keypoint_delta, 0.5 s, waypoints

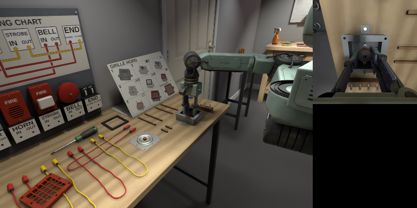R 141 407 741, 0 100 0, -76 0 65, 32. Base. Camera 449, -3 44 90, 100 6 0

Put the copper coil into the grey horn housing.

R500511500476500521524501479
